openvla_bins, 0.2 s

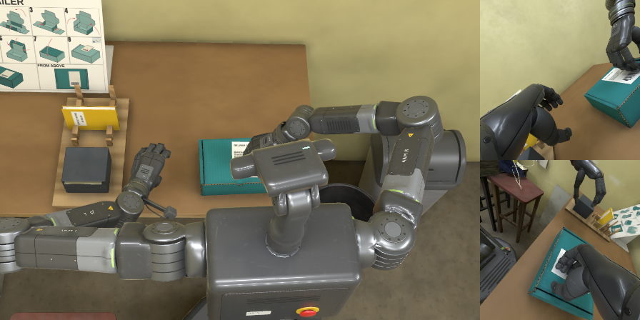R 60 28 1750, 2 56 83, -100 4 0, 26, tips 15 27 124, 21 68 125, 4 67 125, -12 68 122, -27 70 109. L -210 18 1668, 10 -3 99, -26 96 5, 52, tips 15 -14 124, 21 -80 125, 4 -81 125, -13 -81 121, -28 -82 110. Base. Camera 2420, 5 -49 -87

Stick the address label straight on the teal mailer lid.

137 120 115 128 128 128 70 128 128 128 128 128 128 128 128 128 128 128 128 128 128 128 128 128 128 128 128 128 138 128 128 128 128 128 128 128 128 128 128 128 128 128 128 128 128 128 128
